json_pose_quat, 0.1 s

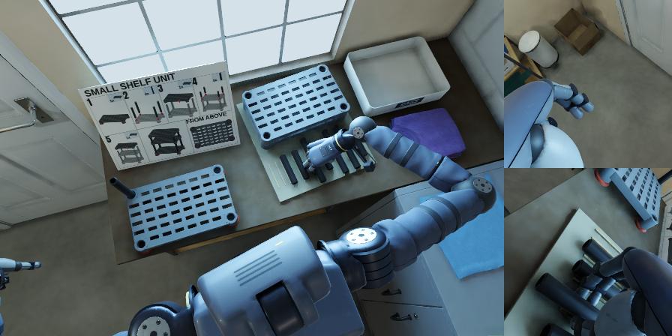R 384 -294 926, 10 1 -99, -6 100 0, 17, tips 15 29 124, 24 61 125, 6 61 124, -10 40 60, -21 39 54. L 311 539 1136, 7 -24 -97, -25 -95 21, 73, tips 15 -3 124, 24 -90 126, 6 -91 125, -10 -40 67, -21 -39 59. Base. Camera 86 25 1976, 32 -11 -94, -32 -95 0
{"right": {"position": [0.384, -0.294, 0.926], "rotation": [0.053, -0.032, 0.998, 0.004], "gripper": 0.017, "thumb": [0.015, 0.029, 0.124], "index": [0.024, 0.061, 0.125], "middle": [0.006, 0.061, 0.124], "ring": [-0.010, 0.040, 0.060], "little": [-0.021, 0.039, 0.054]}, "left": {"position": [0.311, 0.539, 1.136], "rotation": [0.114, 0.985, -0.119, 0.051], "gripper": 0.073, "thumb": [0.015, -0.003, 0.124], "index": [0.024, -0.090, 0.126], "middle": [0.006, -0.091, 0.125], "ring": [-0.010, -0.040, 0.067], "little": [-0.021, -0.039, 0.059]}, "base": [0.000, 0.000, 0.000]}

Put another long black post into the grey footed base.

{"right": {"position": [0.383, -0.294, 0.939], "rotation": [0.050, -0.033, 0.998, 0.004], "gripper": 0.002, "thumb": [0.016, 0.043, 0.120], "index": [0.022, 0.056, 0.123], "middle": [0.006, 0.056, 0.122], "ring": [-0.010, 0.041, 0.058], "little": [-0.021, 0.040, 0.053]}, "left": {"gripper": 0.072}}
